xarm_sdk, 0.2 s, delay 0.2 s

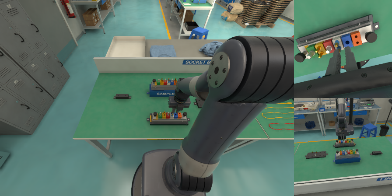R 380 -22 123, 0 0 -100, -1 -100 0, 13. Base. Head 0 52. Camera 15 154 713, 62 0 -78, 0 -100 0
arm.set_servo_cartesian([379.5, -21.6, 123.4, -180.0, -0.2, -0.5])
arm.set_gripper_position(103)
base.move(0.0, 0.0, 0.0)
head.move(0.1, 51.6)

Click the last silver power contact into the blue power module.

arm.set_servo_cartesian([421.2, -100.8, 123.0, -180.0, 0.0, -0.5])
arm.set_gripper_position(196)
base.move(0.2, 0.0, 0.0)
